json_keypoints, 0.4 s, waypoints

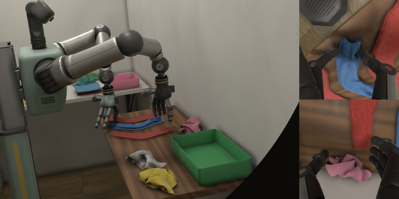R 547 -173 98, 0 0 -100, -11 99 0, 86, tips 0 -53 145, 23 51 146, 0 51 147, -23 51 147. L 347 79 30, 0 0 -100, 72 70 -1, 35, tips 0 29 145, 23 -100 132, 0 -24 146, -23 -100 132. Base. Camera -3 -1859 686, 27 92 -27, 95 -30 -9
{"right": {"points": [546.6, -173.5, 218.0, 553.0, -226.1, 98.0, 541.1, -120.6, 98.1], "thumb": [0.0, -52.7, 145.0], "index": [23.0, 51.1, 146.3], "middle": [0.0, 51.2, 146.6], "ring": [-23.0, 51.2, 146.7]}, "left": {"points": [347.6, 80.0, 149.5, 367.0, 98.6, 29.4, 327.4, 60.1, 29.7], "thumb": [0.0, 28.6, 144.6], "index": [23.0, -99.7, 131.8], "middle": [0.0, -24.3, 146.1], "ring": [-23.0, -100.0, 131.5]}, "base": [0.0, 0.0, 0.000]}

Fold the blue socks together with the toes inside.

{"right": {"points": [544.7, -193.4, 221.0, 551.1, -248.2, 101.0, 538.8, -138.7, 101.0], "thumb": [0.0, -54.1, 145.0], "index": [23.0, 53.1, 146.3], "middle": [0.0, 52.4, 146.6], "ring": [-23.0, 52.4, 146.7]}, "left": {"points": [347.5, 79.6, 145.3, 365.9, 97.1, 25.2, 328.5, 60.8, 25.5], "thumb": [0.0, 27.2, 145.2], "index": [23.0, -103.2, 128.2], "middle": [0.0, -25.5, 146.5], "ring": [-23.0, -103.0, 128.6]}, "base": [0.1, 0.1, 0.000]}
